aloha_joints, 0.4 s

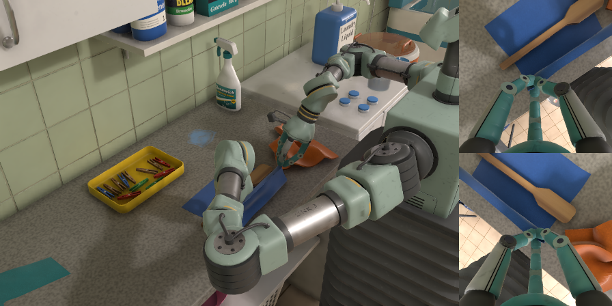R joints 81 21 -87 125 -144 94 -21, 412 38 93, 24 34 -91, 17 -94 -31, 0, tips 0 -5 148, 5 3 149, -8 6 149. L joints 69 74 -72 132 -123 81 -56, 409 270 95, 28 -31 -91, -6 -95 30, 0, tips 0 3 147, 6 -4 148, -8 -6 147. Torso joints 377. Camera -182 974 920, 53 -62 -59, -77 -64 -2
[1.204, 1.287, -1.253, 2.308, -2.151, 1.409, -0.976, 0.00, 0.000, 0.003, 0.147, 0.006, -0.004, 0.148, -0.008, -0.006, 0.147, 1.422, 0.369, -1.519, 2.189, -2.510, 1.637, -0.359, 0.00, 0.000, -0.005, 0.148, 0.005, 0.003, 0.149, -0.008, 0.006, 0.149, 0.377]

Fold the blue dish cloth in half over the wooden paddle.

[1.256, 1.094, -1.280, 2.139, -2.384, 1.563, -0.782, 0.33, 0.000, -0.027, 0.124, -0.032, 0.018, 0.111, 0.027, 0.015, 0.113, 1.461, 0.311, -1.550, 1.944, -2.520, 1.631, -0.402, 0.14, 0.000, 0.013, 0.137, -0.018, -0.010, 0.131, 0.016, -0.009, 0.132, 0.378]
